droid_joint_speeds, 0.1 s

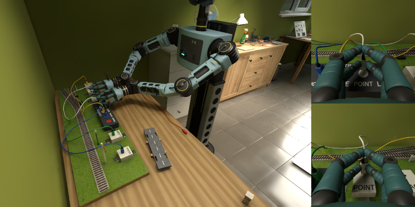R joints 59 40 -89 83 148 47 23, 694 -203 92, 99 1 -15, 1 -100 -2, 0, tips 19 -2 130, 19 7 132, -19 11 130, -19 -10 130. L joints 47 -8 -68 52 135 55 2, 682 -58 100, 99 1 -14, 1 -100 -2, 0, tips 19 3 131, 19 -6 132, -19 -10 131, -19 11 131. Torso joints 679. Base. Camera 818 783 605, -43 -72 -55, -87 50 3

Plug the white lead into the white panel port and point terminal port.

[-0.01, -0.01, 0.00, -0.03, -0.02, -0.01, 0.02, 1.00, 0.000, 0.000, 0.000, 0.000, 0.000, 0.000, 0.000, 0.000, 0.000, 0.000, 0.000, 0.000, 0.01, -0.04, 0.00, -0.07, -0.02, -0.02, 0.03, 1.00, 0.000, 0.000, 0.000, 0.000, 0.000, 0.000, 0.000, 0.000, 0.000, 0.000, 0.000, 0.000, 0.000, 0.000, 0.000, 0.00]
